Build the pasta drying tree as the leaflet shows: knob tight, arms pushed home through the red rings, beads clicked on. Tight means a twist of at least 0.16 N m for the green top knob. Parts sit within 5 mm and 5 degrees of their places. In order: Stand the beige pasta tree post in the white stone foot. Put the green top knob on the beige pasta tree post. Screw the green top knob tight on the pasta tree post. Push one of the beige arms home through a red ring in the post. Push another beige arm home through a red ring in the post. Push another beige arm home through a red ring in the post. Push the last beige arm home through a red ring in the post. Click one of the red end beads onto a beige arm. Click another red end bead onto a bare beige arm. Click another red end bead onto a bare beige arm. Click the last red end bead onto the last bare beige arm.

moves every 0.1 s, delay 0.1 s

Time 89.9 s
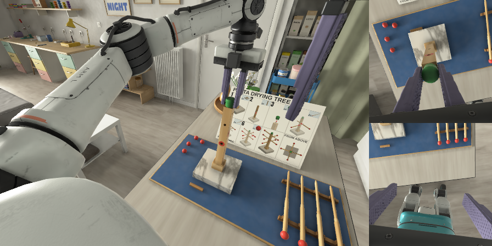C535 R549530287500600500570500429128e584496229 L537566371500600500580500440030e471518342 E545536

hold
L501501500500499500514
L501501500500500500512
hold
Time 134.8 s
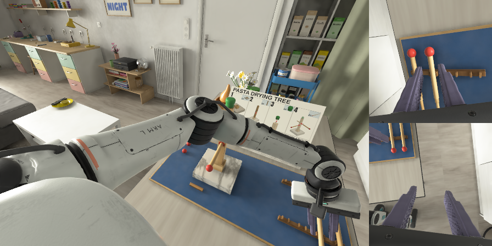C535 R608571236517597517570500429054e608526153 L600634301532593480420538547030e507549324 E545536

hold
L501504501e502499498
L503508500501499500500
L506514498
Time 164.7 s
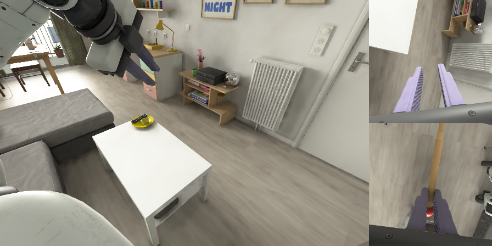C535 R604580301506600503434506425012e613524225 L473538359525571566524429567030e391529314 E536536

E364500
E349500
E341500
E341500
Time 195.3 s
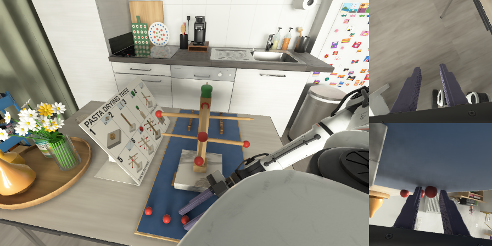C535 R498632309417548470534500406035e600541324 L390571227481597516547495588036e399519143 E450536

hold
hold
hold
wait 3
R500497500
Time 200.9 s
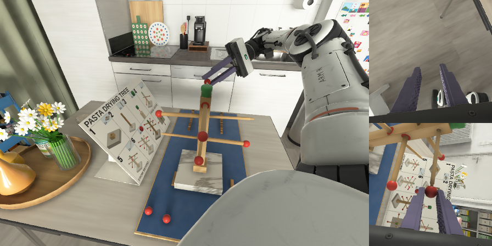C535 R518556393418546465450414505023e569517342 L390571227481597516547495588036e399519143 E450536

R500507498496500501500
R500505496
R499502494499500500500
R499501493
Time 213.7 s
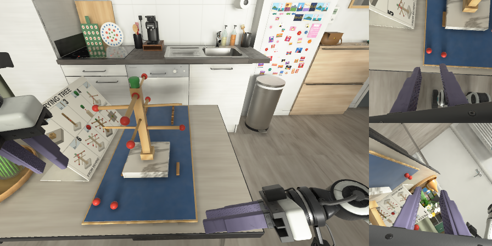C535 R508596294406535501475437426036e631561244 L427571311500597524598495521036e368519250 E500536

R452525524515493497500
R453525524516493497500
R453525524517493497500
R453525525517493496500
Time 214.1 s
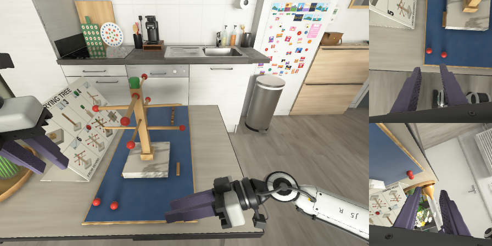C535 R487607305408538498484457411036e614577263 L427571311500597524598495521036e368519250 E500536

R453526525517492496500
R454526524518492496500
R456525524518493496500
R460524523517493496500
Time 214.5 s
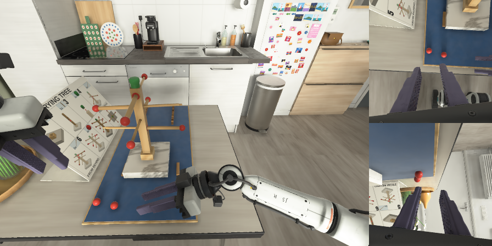C535 R465617315410543497495482402036e593585277 L427571311500597524598495521036e368519250 E500536

R470518517513495497500
R482512511509497498500
R493507506505499498500
hold
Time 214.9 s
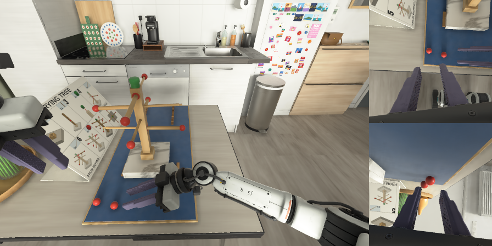C535 R454624322411546498502500400036e577587282 L427571311500597524598495521036e368519250 E500536

hold
hold
hold
R497502500
R493505500
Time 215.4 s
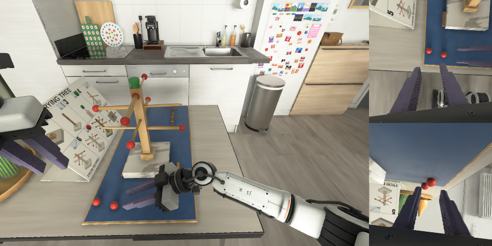C535 R454624322412547499502500400036e577587283 L427571311500597524598495521036e368519250 E500536

R487509500
R482511500
R479511499
R480511499
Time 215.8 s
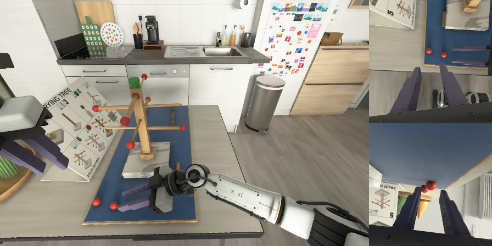C535 R448627322412547498502500400036e571588283 L427571311500597524598495521036e368519250 E500536

R484509500500501500500
R488506500
R493504500
R496503500500500500500
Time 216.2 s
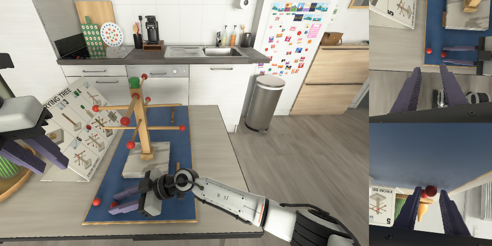C535 R441631322412547499501500400036e563590283 L427571311500597524598495521036e368519250 E500536

hold
hold
R500500500500500500464
hold
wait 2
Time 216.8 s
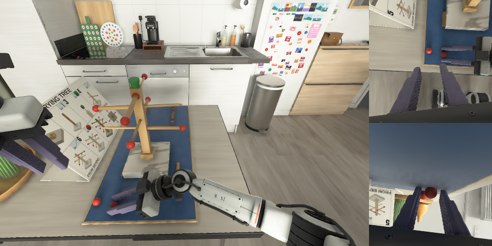C535 R440632322412547499501500400036e562590283 L427571311500597524598495521036e368519250 E500536

hold
hold
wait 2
R500496500
R500491501
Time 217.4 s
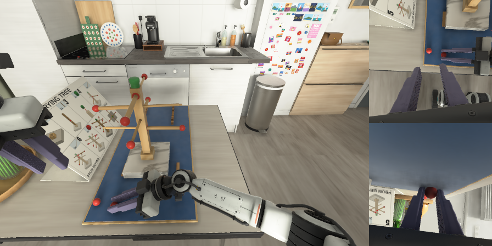C535 R440632322412547499501500400022e562590283 L427571311500597524598495521036e368519250 E500536

R503485502498501500500
R507480505496504499500
R517477512491509499500
R526476518485513499500
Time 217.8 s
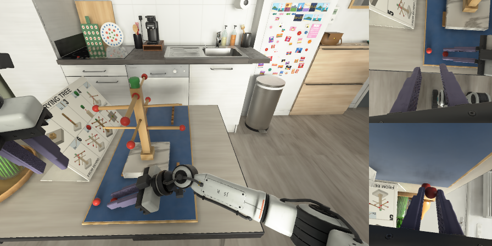C535 R441626323412547500498497400022e565587285 L427571311500597524598495521036e368519250 E500536

R532477521481517498500
R535479522478519498500
R536480520477520499500
R536481518477520500500
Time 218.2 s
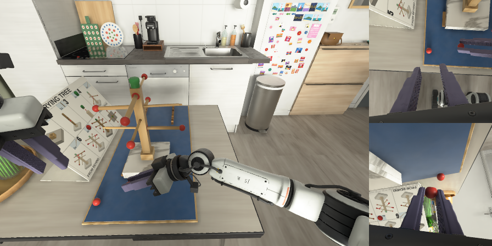C535 R455616332414551508473470408022e577579288 L427571311500597524598495521036e368519250 E500536

R535482516478521500500
R534483514478521500500e526481500
R533483512477520500500
R532484510477520501500
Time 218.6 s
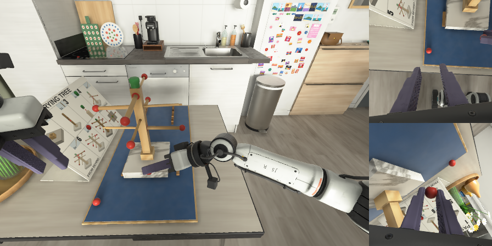C535 R471607339418555518448443436022e590572288 L427571311500597524598495521036e368519250 E500536

R530484509478521501500
R529486509478521501500
R528485509478521501500
R526485508478521501500
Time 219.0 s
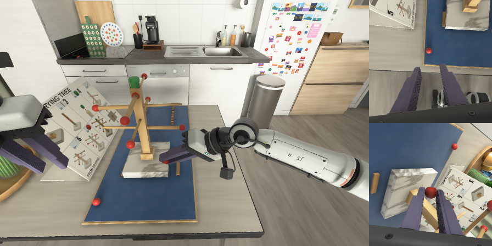C535 R485600343424561523435427478022e598565286 L427571311500597524598495521036e368519250 E500536

R525485508479522501500
R523484509479522501500
R521484510479522501500
R519483512479522500500
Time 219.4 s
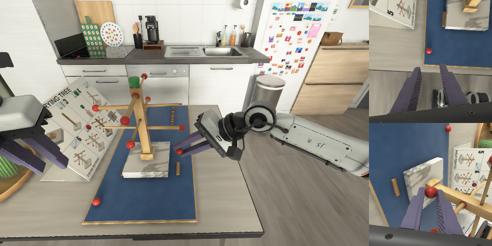C535 R496593347431567526437426525022e603559286 L427571311500597524598495521036e368519250 E500536

R516481515480523500500
R514480517480523500500
R512479520481523500500
R509477523481523499500
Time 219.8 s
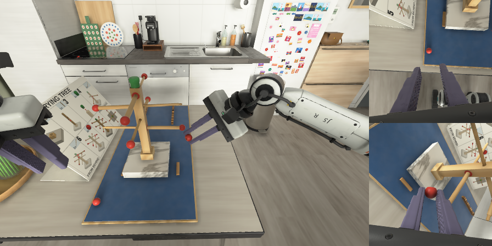C535 R504585353440575526454441566022e601551289 L427571311500597524598495521036e368519250 E500536

R507475527482524498500
R504474531483524498500
R498476529486521498500
R493481524490516498500
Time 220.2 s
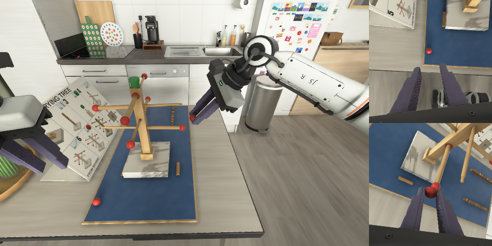C535 R507574365450583523483464592022e589540296 L427571311500597524598495521036e368519250 E500536

R491489515495509499500
R492495507499504499500
hold
hold
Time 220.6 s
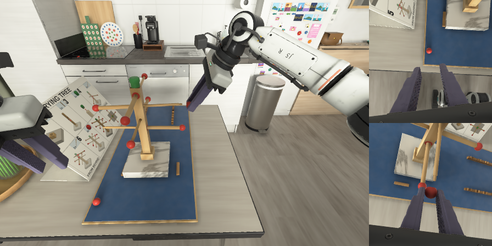C535 R504568372455587522498475597022e576533300 L427571311500597524598495521036e368519250 E500536

hold
R498500500
R496499501
R495499501500499500500
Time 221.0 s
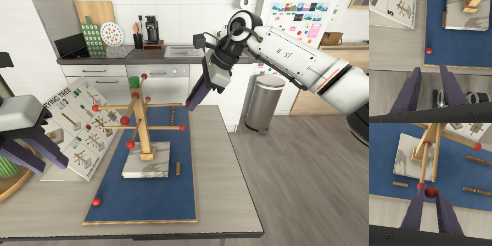C535 R503568372456587522498474597022e576532300 L427571311500597524598495521036e368519250 E500536

R495499501
R495499501500499501500
R495500500
R495501500500500500500
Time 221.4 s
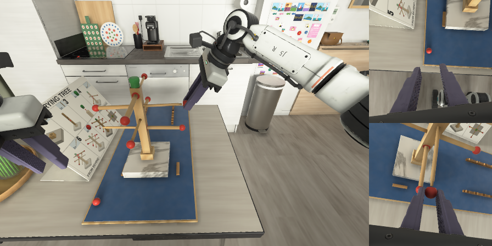C535 R501567373455587522496474597022e574532300 L427571311500597524598495521036e368519250 E500536

R496502500
R497503500500500501500
R497505500500500503500
R498506500500500504500
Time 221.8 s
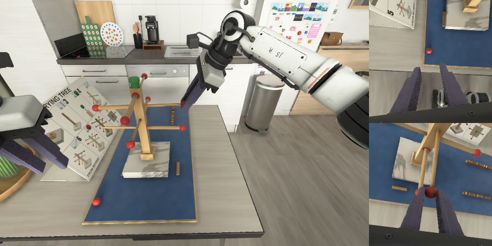C535 R499568373454586521497474597022e573532301 L427571311500597524598495521036e368519250 E500536

R499507500500500504500
R496505499500500503500
R494502500
R493502500
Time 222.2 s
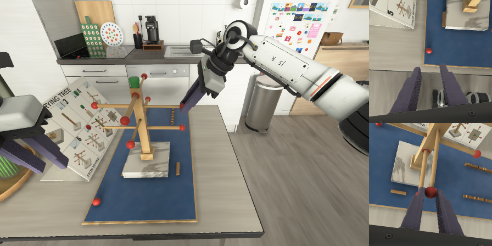C535 R498570373450584522498474596022e575536300 L427571311500597524598495521036e368519250 E500536

R493502499
hold
hold
hold
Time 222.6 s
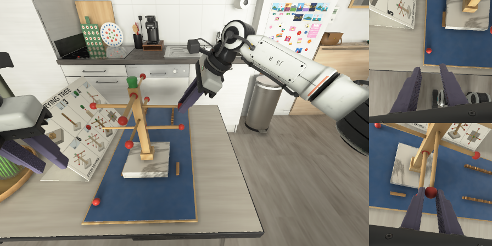C535 R496570373450584522499474596022e574535301 L427571311500597524598495521036e368519251 E500536

R497502499499499499500
R497500498499499497500
R498499498499499497500
R500499498
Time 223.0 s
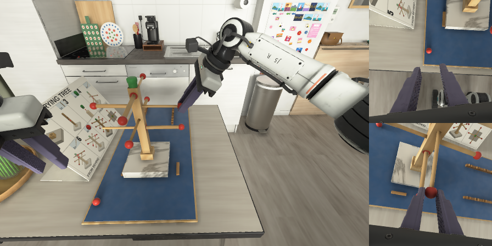C535 R496570372452585521497474597022e573534301 L427571311500597524598495521036e368519250 E500536

R503500498500499499500
R505500499
R505500500
R503500500
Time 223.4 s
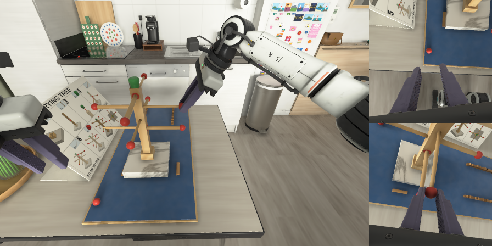C535 R498569372452585521496474597022e573534301 L427571311500597524598495521036e368519250 E500536

hold
hold
R501500500500500500515
R501500500500500500514
hold
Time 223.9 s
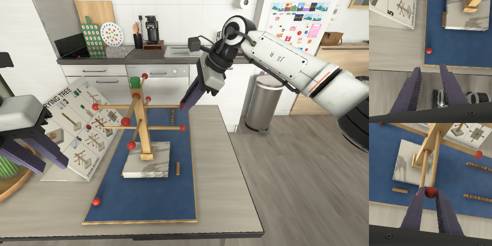C535 R499569372452585521496475597022e574534301 L427571311500597524598495521036e368519250 E500536

hold
hold
hold
hold
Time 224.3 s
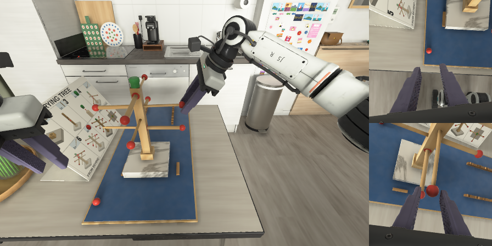C535 R499569372452585521496475597036e574534301 L427571311500597524598495521036e368519250 E500536

hold
hold
hold
hold
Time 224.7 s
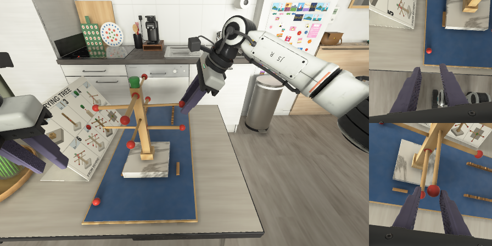C535 R499569372452585521496475597036e574534301 L427571311500597524598495521036e368519250 E500536

hold
R501497499 L500503501499497498500
R503493498 L500508503497493495500
R508487496 L500515505494488492500
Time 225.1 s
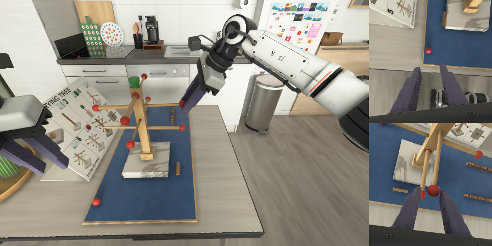C535 R499569372452585521496475597036e574534301 L427572312501597523597493524036e368519250 E500536

R513483492 L501520507492483489500
R523484484 L500524507491480487500
R531487476 L498527506490478487500
R539489469 L497528505489477487500
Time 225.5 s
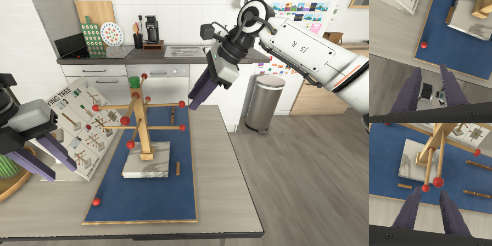C535 R507562366452585521497474596036e581532299 L427582315514598512584482551036e368523251 E500536

R543492464 L496529505489477488500
R545493463 L494529504490477488500
R545493462 L493529504491476488500e496510492
R545493462 L492529504491476488500e496508491
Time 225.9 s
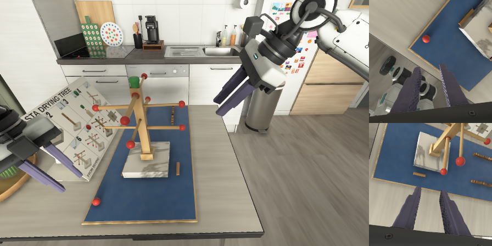C535 R526558351452585522497473596036e602533289 L425595317530595503556480580036e366529250 E500536

R546493462 L492528504492477488500
R545493462 L492528504492477487500
R545493462 L491527504492476486500
R543493464 L491525505493477486500
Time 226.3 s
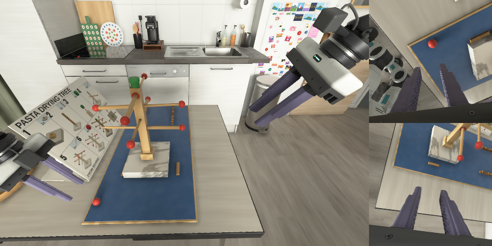C535 R546555334452585522497474596036e620535273 L421608319547588505519485597036e364533247 E500536

R540493466 L492524505493478485500
R530495475 L492521506494479485500
R518497485 L493518506495481486500
R508500493 L495513505496487489500
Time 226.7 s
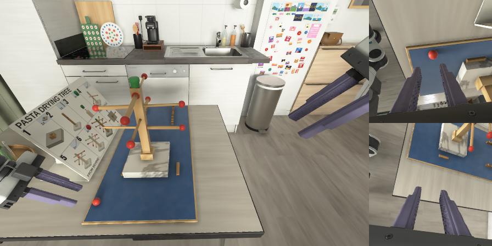C535 R561552321452585522497474596036e630536257 L418618321563576514484495599036e363538243 E500536

L496508503498492493500
R501500500
L499501501500499500500
hold
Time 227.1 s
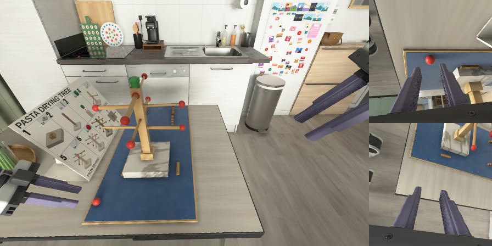C535 R562552320452585521496474597036e631536255 L416621322568571519473500596036e363540242 E500536

hold
L503502500
L507505501
L511511503
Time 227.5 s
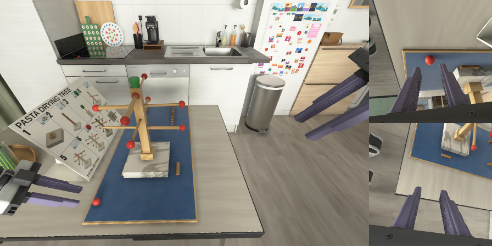C535 R562552320452585521496475597036e631536255 L417621322568571519473500596036e363540242 E500536

L515515504
L516516504
L515515504
L513513504
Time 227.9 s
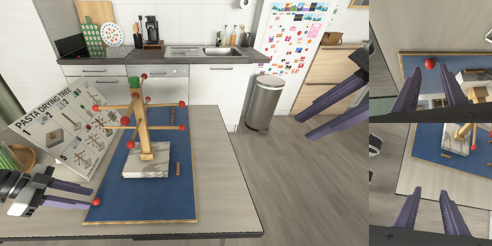C535 R562552320452585521496475597036e631536255 L424628324568571519473500596036e364541247 E500536

L510510503
L506507502
L503504501
L501501500
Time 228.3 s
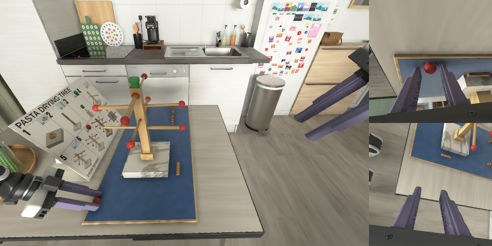C535 R562552320452585521496475597036e631536255 L428632325568571519473500596036e366543251 E500536

L500500500
hold
L500500500500500499464
hold
hold
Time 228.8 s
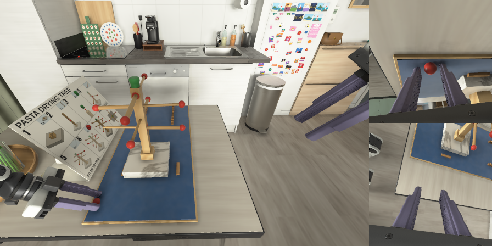C535 R562552320452585521496475597036e631536255 L428632325568571519473500596036e366543251 E500536

hold
hold
hold
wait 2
L500496500
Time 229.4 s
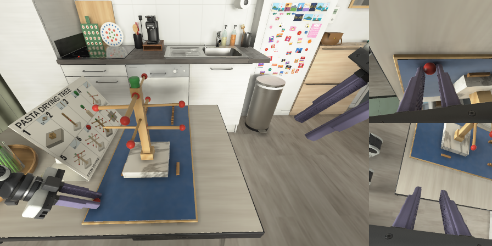C535 R562552320452585521496475597036e631536255 L428632325568570519473500596023e366543251 E500536

L500491500
L498485500500498500500
L494479500500494498500
L487476500501487494500
